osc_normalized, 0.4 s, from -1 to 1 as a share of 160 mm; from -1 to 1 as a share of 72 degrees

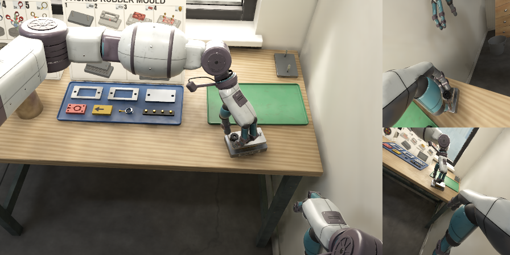R 738 199 176, 0 0 -100, 14 99 0, 119, tips 21 -14 152, 30 130 154, 6 130 155. L 638 561 67, -3 1 -100, -72 69 2, 29, tips 21 -34 153, 34 -82 154, 9 -83 155. Base. Camera 475 -55 916, 3 61 -79, 100 -4 1

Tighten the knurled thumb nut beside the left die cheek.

[0.000, 0.000, 0.000, 0.000, 0.000, 0.000, -1.00, 0.000, 0.000, 0.000, 0.000, 0.000, 0.000, 0.000, 0.000, 0.000, -0.001, -0.002, -0.002, 0.005, -0.004, 0.364, 0.52, 0.000, 0.000, 0.000, 0.000, 0.000, 0.000, 0.000, 0.000, 0.000, 0.000, 0.000, 0.000]
